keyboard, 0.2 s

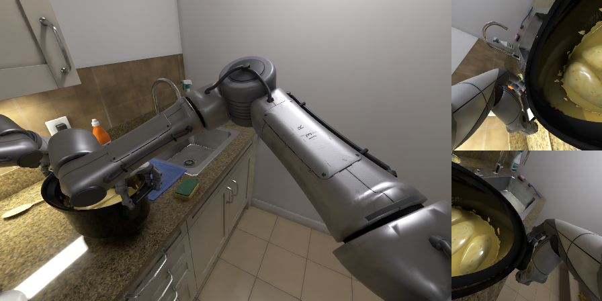R -243 403 407, 4 100 -2, 39 0 92, 68, tips 12 9 134, 25 94 135, 6 93 136, -11 89 131. L -568 405 543, -40 90 16, -38 -1 -92, 70, tips 11 -7 134, 24 -93 135, 6 -92 136, -11 -89 131. Base. Camera 1497, 0 53 85, 100 0 0

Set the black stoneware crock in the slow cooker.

R> x15 thumb -2 2 0 index 0 1 0 middle 0 6 -1 ring 0 2 0 L> x17 thumb 2 -25 -3 index 0 13 0 middle 0 -3 -1 ring 0 -1 0
